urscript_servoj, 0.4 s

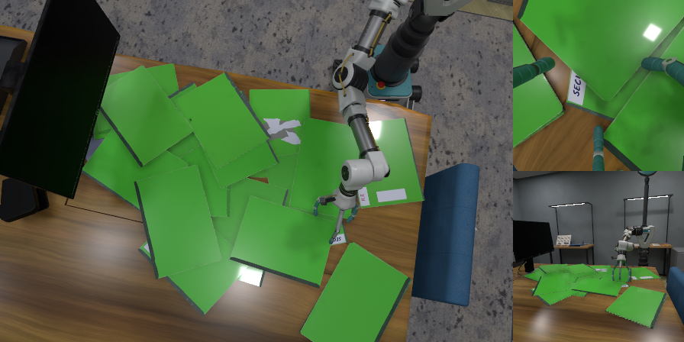R joints 61 26 -30 62 30 -80 -159, 851 -406 36, 46 -9 -89, -87 16 -47, 125, tips 0 -70 199, 60 34 199, -59 34 199. Torso joints 263. Base. Camera 1006 -687 1418, -25 0 -97, -1 100 1
servoj([1.0719, 0.4543, -0.5165, 1.0748, 0.5195, -1.3898, -2.7749])
rq_move(72)
set_thumb([0.000, -0.070, 0.199])
set_index([0.060, 0.034, 0.199])
set_middle([-0.059, 0.034, 0.199])
set_torso([0.263])
set_base([0.000, 0.000, 0.0000])

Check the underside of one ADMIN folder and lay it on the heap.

servoj([1.0661, 0.4543, -0.5189, 1.0704, 0.5179, -1.3748, -2.7780])
set_index([0.060, 0.035, 0.199])
set_middle([-0.060, 0.034, 0.199])
